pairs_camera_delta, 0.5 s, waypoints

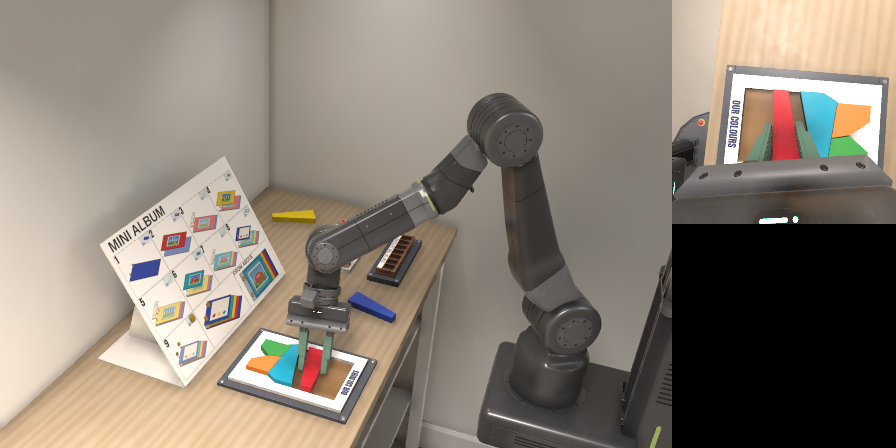R -42 261 1340, -12 98 13, -98 -14 14, 31. Base. Camera 906, 5 -87 -48

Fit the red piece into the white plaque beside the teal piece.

position x=+0 y=-1 z=+0 rotation rx=+0.4 ry=+0.4 rz=+2.4 grip=+15 | base forward=+0 left=+0 turn_left=+0.0
